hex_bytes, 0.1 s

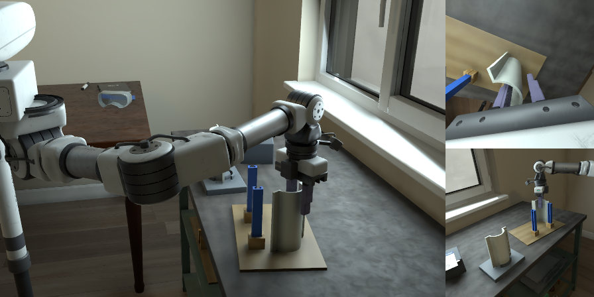R 167 487 928, 1 100 0, 60 0 -80, 32. Base. Camera 609, 0 36 93, 100 0 0

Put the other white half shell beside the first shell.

80A804802800800800B62800800800
